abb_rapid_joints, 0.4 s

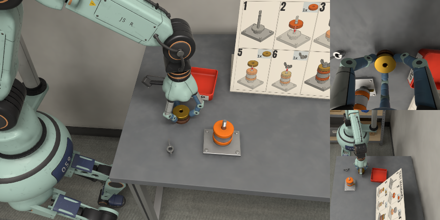R joints -13 15 104 -3 51 -43, 440 100 30, 0 0 -100, 54 84 0, 45, tips 0 -30 146, 26 16 146, -26 15 146. Torso joints 155. Base. Camera 511 -375 624, -16 62 -77, 99 14 -9
MoveAbsJ [-12.8,14.8,103.6,-3.3,50.9,-42.9], vmax, fine, tool0;
g_MoveTo 44.8;
Set_thumb [0.0,-30.2,145.7];
Set_index [26.3,15.5,145.8];
Set_middle [-26.5,15.0,145.8];
Set_torso [155.0];
Set_base [0.0,0.0,0.0];

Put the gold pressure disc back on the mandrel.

MoveAbsJ [-12.2,10.6,96.1,-2.8,62.5,-44.3], vmax, fine, tool0;
g_MoveTo 29.9;
Set_thumb [0.0,-21.9,143.0];
Set_index [16.8,9.9,142.0];
Set_middle [-16.1,9.1,142.1];
Set_base [-0.2,-0.1,0.0];
